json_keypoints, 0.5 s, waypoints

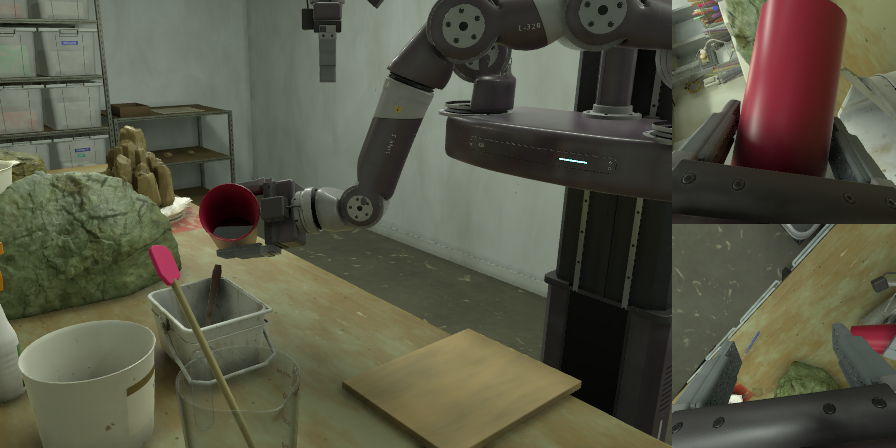R 242 -394 396, 0 0 -100, 57 82 1, 94. L 514 -284 183, 62 -75 -21, 26 45 -86, 86. Camera 910 543 455, -57 -77 -29, -81 59 0
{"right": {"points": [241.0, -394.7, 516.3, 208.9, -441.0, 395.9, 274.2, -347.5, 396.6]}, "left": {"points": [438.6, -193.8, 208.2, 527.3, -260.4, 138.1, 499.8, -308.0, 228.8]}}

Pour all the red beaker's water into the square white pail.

{"right": {"points": [240.7, -394.6, 516.4, 208.6, -440.8, 396.0, 274.0, -347.4, 396.7]}, "left": {"points": [441.5, -188.7, 191.4, 524.4, -266.0, 127.7, 505.3, -298.1, 220.6]}}
